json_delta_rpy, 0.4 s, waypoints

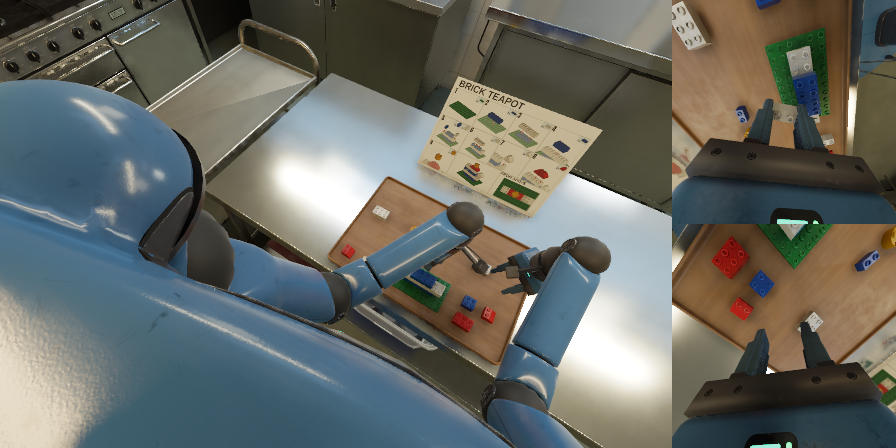R 543 -168 952, -1 23 -97, 56 81 18, 46. L 489 2 945, 0 0 -100, -91 42 0, 31. Base. Camera 85 38 1696, 41 28 -87, 57 -82 0

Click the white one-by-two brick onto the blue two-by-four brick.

{"right": {"position": {"x": 42.8, "y": -60.8, "z": -16.9}, "rotation": {"roll": -11.5, "pitch": -0.9, "yaw": 25.6}}, "left": {"position": {"x": -34.7, "y": -51.6, "z": -12.6}, "rotation": {"roll": -0.4, "pitch": 0.2, "yaw": 24.5}, "grip": 0.00}, "base": {"forward": 0.0, "left": 0.1, "turn_left": 0.0}}
